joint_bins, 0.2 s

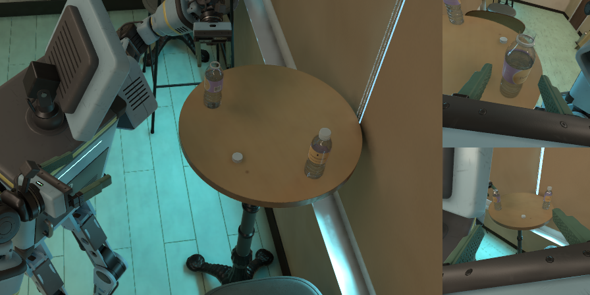R joints 95 40 -15 128 -67 69 4, 284 -101 1428, 12 97 -19, 97 -8 21, 110. L joints -45 47 100 108 -35 96 -53, 178 520 1224, 59 -71 -38, -77 -64 0, 75. Torso joints 482. Camera 872 -575 2379, -33 56 -77, 82 57 6

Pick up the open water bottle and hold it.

128 128 128 128 128 128 128 255 134 120 111 139 121 119 121 167 128
